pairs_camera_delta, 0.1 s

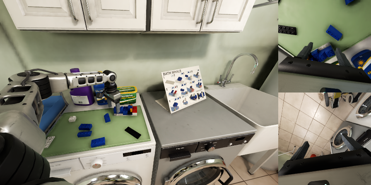R 377 247 55, 0 88 48, -81 -28 52, 110. L -159 98 639, 0 88 48, -74 -32 59, 76. Base. Head 36 29. Camera 1331, 0 -88 -48

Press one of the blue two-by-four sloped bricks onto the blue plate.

L: position x=-21 y=+2 z=-4 rotation rx=+0.0 ry=+7.9 rz=+4.3 | base forward=+0 left=+0 turn_left=+0.0 | head pan=-0.1 tilt=+0.0
